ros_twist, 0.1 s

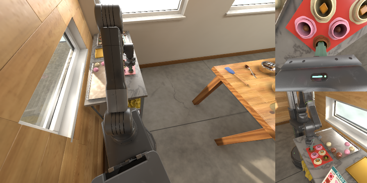R 577 -225 36, 0 0 -100, 60 -80 0, 0. Base. Camera -101 -27 692, 52 -21 -83, -37 -93 0

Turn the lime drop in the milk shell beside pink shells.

twist: {linear: {x: -0.002, y: 0.000, z: 0.037}, angular: {x: 0.00, y: 0.00, z: 0.00}}
gripper: {position: 0.000}
cmd_vel: {linear: {x: 0.000, y: 0.000}, angular: {z: 0.00}}
